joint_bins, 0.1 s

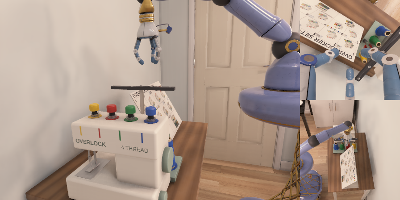R joints 2 43 39 62 -30 86 -57, 592 151 401, -1 -9 -100, 2 100 -9, 51, tips 0 -34 147, 29 17 146, -29 17 146. Torso joints 593. Base. Camera 326 901 414, 33 -91 -23, -94 -33 -4

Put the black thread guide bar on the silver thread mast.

done
